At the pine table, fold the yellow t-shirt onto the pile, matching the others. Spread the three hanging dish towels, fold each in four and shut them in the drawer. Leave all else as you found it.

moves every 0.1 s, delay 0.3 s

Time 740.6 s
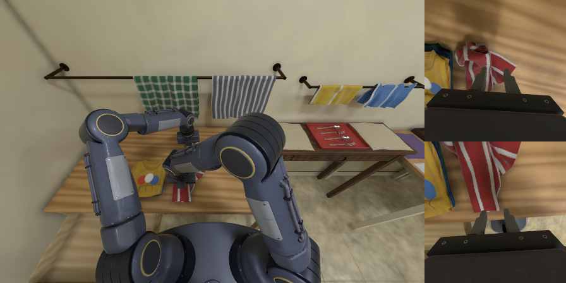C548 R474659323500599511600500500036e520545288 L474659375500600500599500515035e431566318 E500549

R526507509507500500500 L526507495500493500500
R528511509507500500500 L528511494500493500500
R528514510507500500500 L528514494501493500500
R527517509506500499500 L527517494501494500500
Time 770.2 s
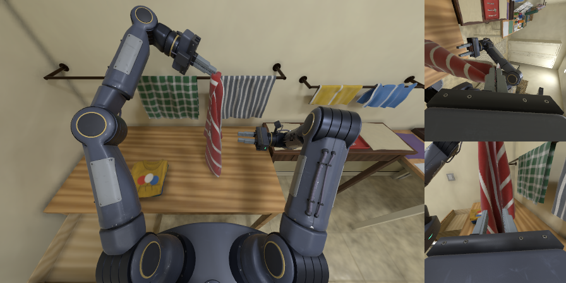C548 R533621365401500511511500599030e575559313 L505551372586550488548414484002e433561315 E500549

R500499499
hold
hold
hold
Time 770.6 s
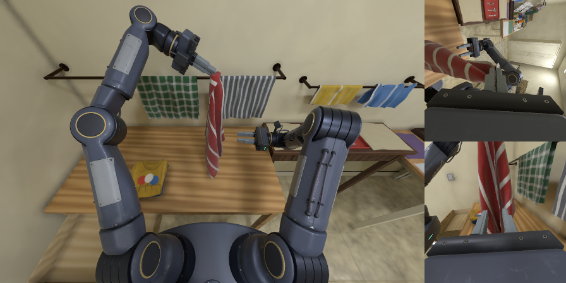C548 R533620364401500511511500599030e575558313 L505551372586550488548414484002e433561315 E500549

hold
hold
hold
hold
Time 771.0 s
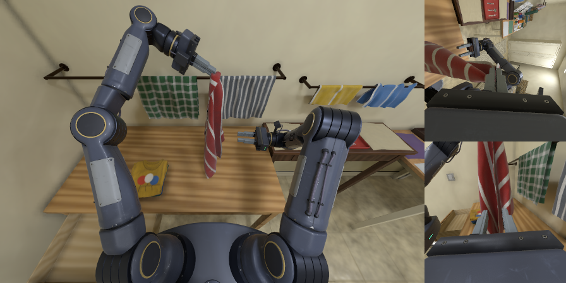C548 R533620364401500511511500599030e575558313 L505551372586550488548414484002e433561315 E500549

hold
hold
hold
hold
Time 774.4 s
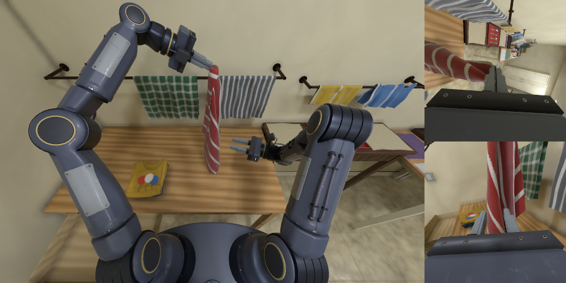C548 R526625359405500532532500595036e573554309 L503548379585550517551414502002e423555305 E500549

R495503495500505500500 L498498503501493500500
R494503495500504500500 L498497503500493500500
R494503494500504500504 L498497504500493500500
R494503494500505500500 L498497504500492500500
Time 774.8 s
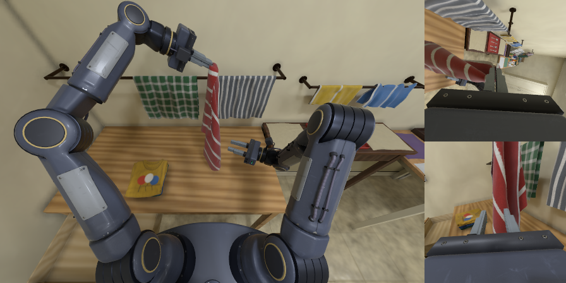C548 R523627357408500539539500592036e573553308 L502547381582550527550414507002e422553302 E500549

R495503495500505500500e494500501 L498497503500492500500
R495502495500504499500 L498497502500493500500
R496502495500503499500 L499498502500494499500
R497501497501503500500 L499498501500496500500
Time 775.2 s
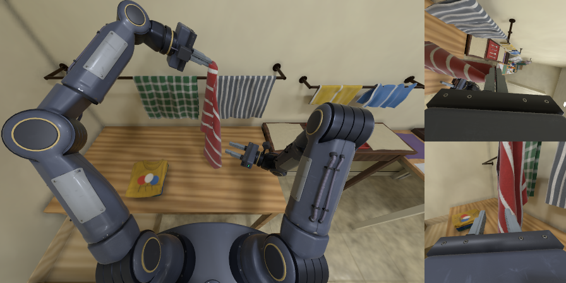C548 R521628355411500545545500589040e572552308 L501546383579550536549414512002e422550299 E500549

R497501497 L499499501500497500500
hold
hold
hold
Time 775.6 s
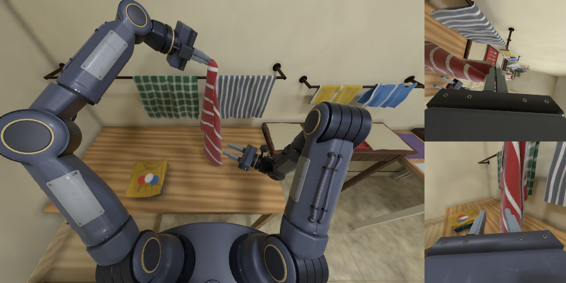C548 R519629354413500549549500587040e570552309 L500545384576550542548414516002e422549297 E500549

hold
hold
hold
hold
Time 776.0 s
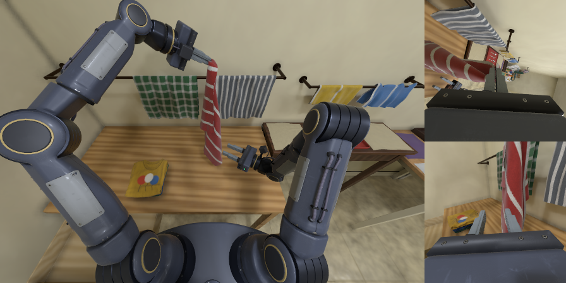C548 R519629353413500550550500587040e570552309 L500545385575550543547414517002e422548296 E500549

hold
hold
hold
hold
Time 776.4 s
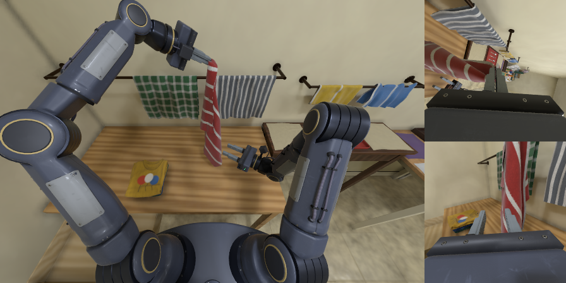C548 R519629353413500550550500587040e570552309 L500545385575550543548414517002e422548296 E500549

hold
hold
hold
hold
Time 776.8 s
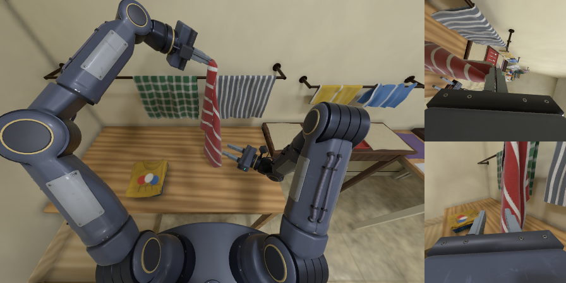C548 R519629353413500550550500587040e570552309 L500545385575550543548414517002e422548296 E500549

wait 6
R497499499
R493499500
R489499500
R487498500
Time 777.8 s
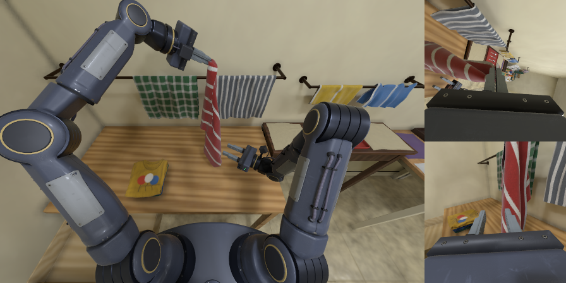C548 R519629353413500550550500587040e570552309 L500545385575550543548414517002e422548296 E500549

R484498501
R483498502
R483498502
R484499502
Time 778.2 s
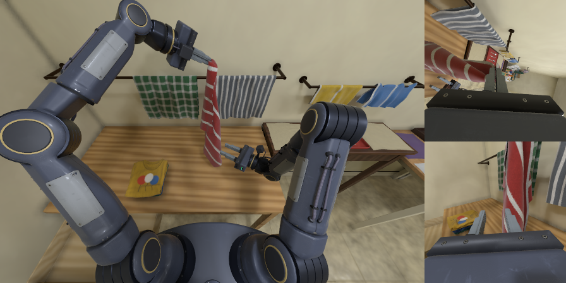C548 R515629354413500550550500587040e568552309 L500545385575550543548414517002e422548296 E500549

R485499503
R484498504
R484498505
R485499505
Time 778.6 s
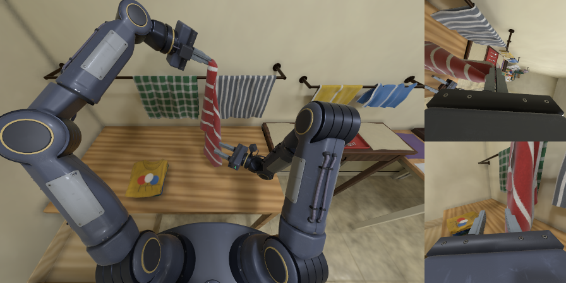C548 R508628355413500550550500587040e565552310 L500545385575550543548414517002e422548296 E500549

R485499505
R485499506
R485499508e488502503
R485498508e487502503
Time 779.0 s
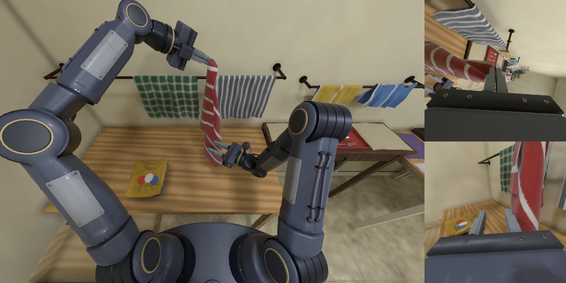C548 R502628357413500550550500587040e562552311 L500545385575550543548414517002e422548296 E500549

R486499509
R487499509
R488499509
R489499507
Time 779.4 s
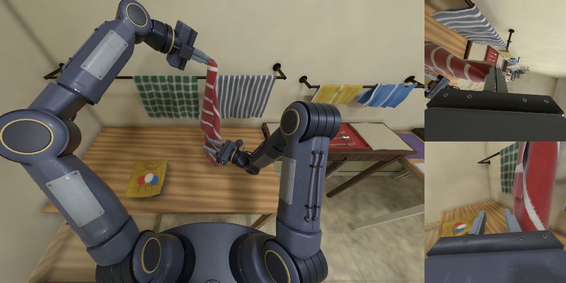C548 R495628361413500550550500587040e558553312 L500545385575550543547414517002e422548296 E500549

R492499505
R495499504
R498499503 L500499497
R500499502 L499499496
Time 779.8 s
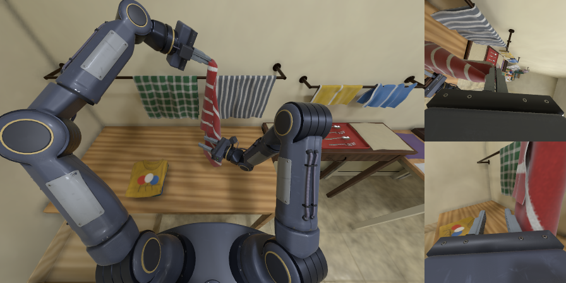C548 R490628365413500550550500587040e555554313 L500546385575550543547414517002e422548296 E500549

R502499501 L498499495
R503500502 L497499494
R503500503 L497499492
R502500504 L497499492
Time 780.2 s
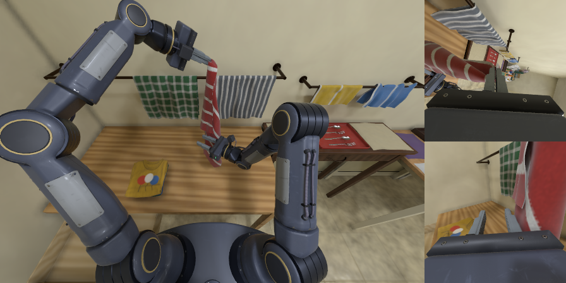C548 R488628367413500550550500587040e554554313 L500546384575550543548414517002e422548296 E500549

R502499504 L497499492
R502499504 L497499492
R503499503 L496499492
R503499503 L496499492
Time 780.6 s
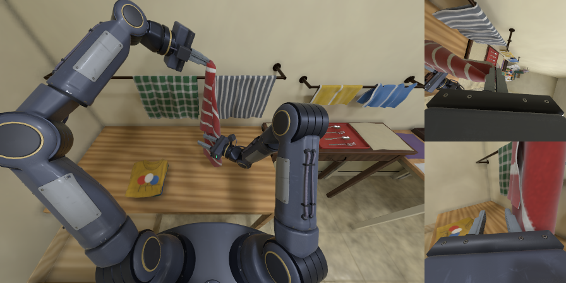C548 R489628368413500550550500587040e554555314 L499545382575550543547414517002e420547293 E500549

R503499503 L497499491
R502499503 L497499492
R502499503 L497499492
R502500503 L497500494
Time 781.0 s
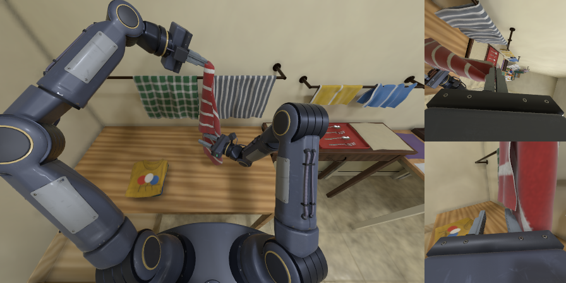C548 R490628370413500550550500587040e555555314 L497545379575550543547414517002e419546290 E500549

R502500502 L498499495
R501499501 L499499496
R501499500
hold
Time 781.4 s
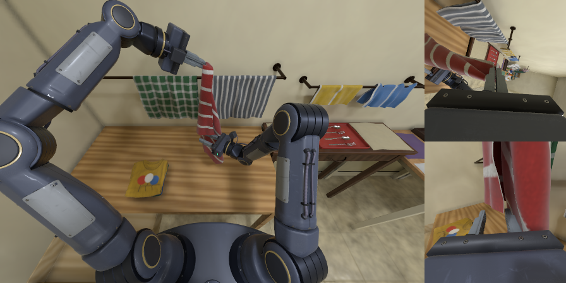C548 R491628372413500550550500587040e555556314 L496545377575550543547414517002e417545287 E500549

hold
hold
hold
hold
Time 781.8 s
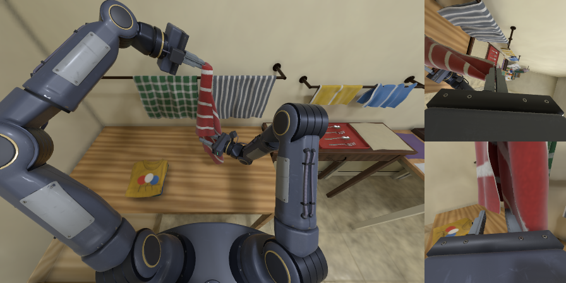C548 R491628372413500550550500587040e555556315 L495545376575550543548414517002e417545286 E500549

L501499498
hold
hold
L501499499
hold
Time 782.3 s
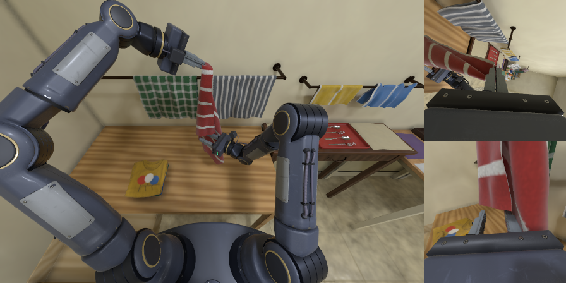C548 R491628372413500550550500587040e555556315 L495545376575550543547414517002e417545286 E500549

hold
hold
hold
hold
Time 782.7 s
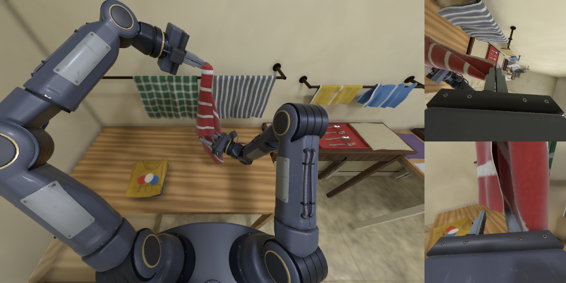C548 R491628372413500550550500587040e555556315 L495545376575550543547414517002e417545286 E500549

hold
hold
hold
hold
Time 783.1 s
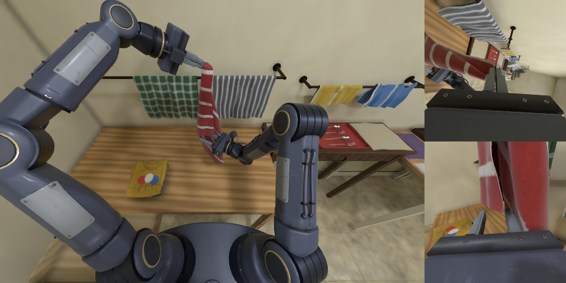C548 R491628372413500550550500587040e555556315 L495545376575550543547414517002e417545286 E500549

hold
hold
hold
hold
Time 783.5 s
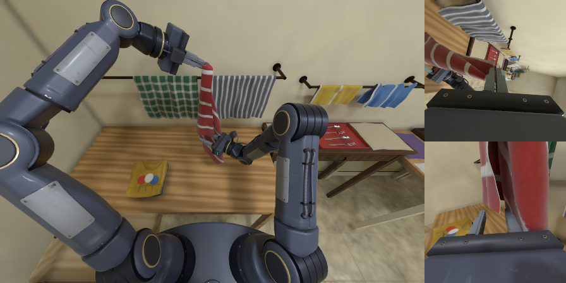C548 R491628372413500550550500587040e555556315 L495545376575550543547414517002e417545286 E500549

hold
hold
hold
hold
hold
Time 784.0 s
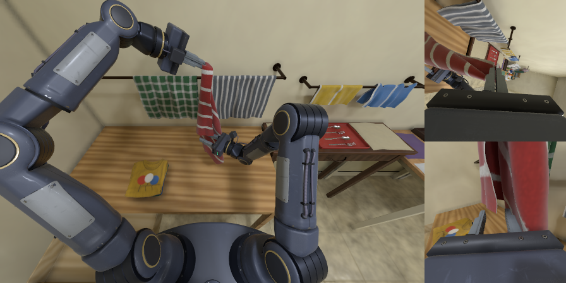C548 R491628372413500550550500587040e555556315 L495545376575550543547414517002e417545286 E500549

hold
hold
hold
hold
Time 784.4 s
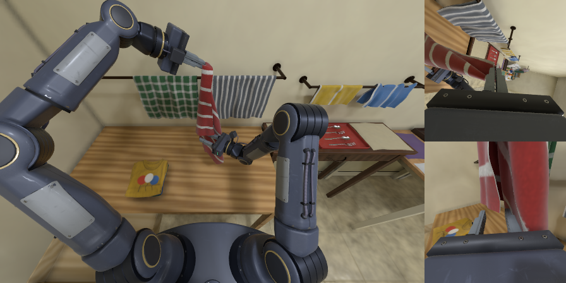C548 R491628372413500550550500587040e555556315 L495545376575550543547414517002e417545286 E500549

hold
hold
hold
hold
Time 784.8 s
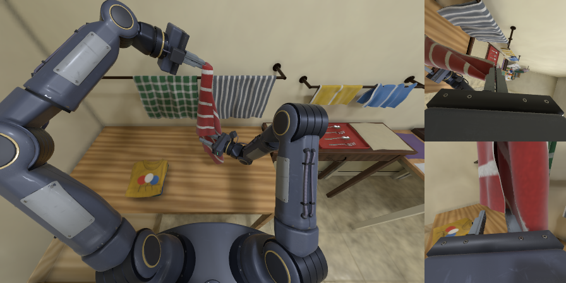C548 R491628372413500550550500587040e555556315 L495545376575550543547414517002e417545286 E500549

hold
R501498499
R501496498500500500504
R501495497
R502494496500500500506
R502493497
R502492497
R502492497
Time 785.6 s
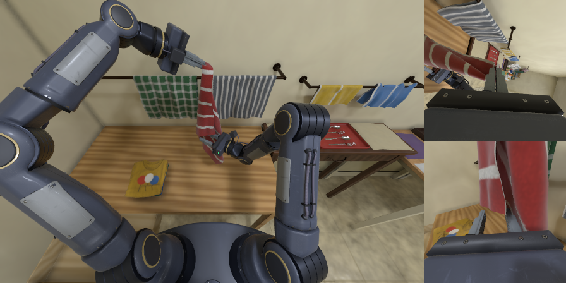C548 R491627372413500550550500587044e556555314 L495545376575550543547414517002e417545286 E500549

R503492496
R503492497
R503492497500500500503
R503492497
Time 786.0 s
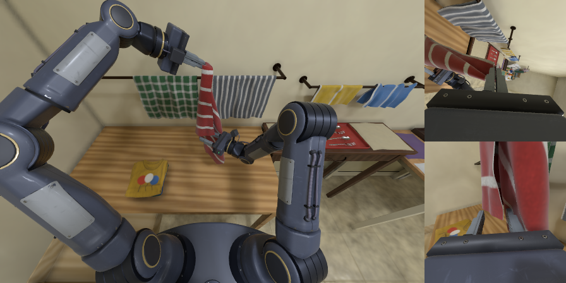C548 R492624371413500550550500587046e557553312 L495545376575550543547414517002e417545286 E500549

R503492497
R503492497
R503492497
R503492497500500500497
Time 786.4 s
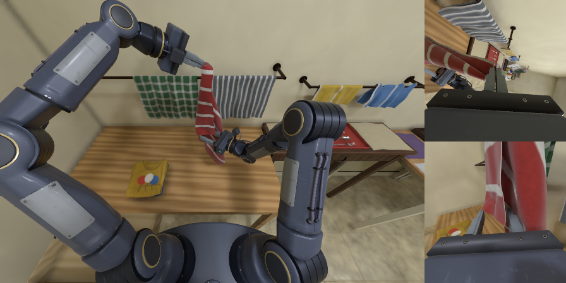C548 R493621370413500550550500587046e558551309 L495545376575550543547414517002e417545287 E500549

R503492497
R504492498500500500496
R504492498500500500490
R504493498
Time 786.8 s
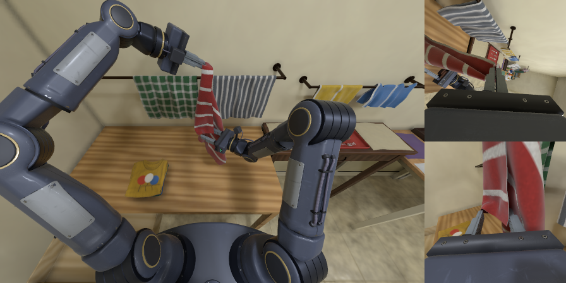C548 R494618370413500550550500587049e560549307 L495545376575550543547414517002e417545287 E500549

R504493498500500500497
R505494499
R504495499
R503495499
